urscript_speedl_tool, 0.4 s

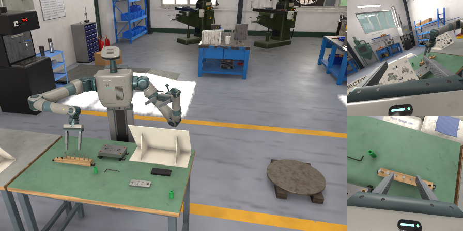R -699 1033 1616, -3 89 -46, -100 1 7, 77. L -160 818 1865, -65 7 -75, -74 13 66, 128. Base. Camera 2002, 0 44 90, 100 1 0

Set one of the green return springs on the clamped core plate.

speedl(in_tool([0.103, -0.196, 0.086, 0.18, 0.01, -0.34]), a=5) # right
rq_move(120) # right
speedl(in_tool([0.000, -0.001, -0.001, 0.00, 0.00, 0.00]), a=5) # left
rq_move(0) # left
set_base([0.000, 0.000, 0.000])
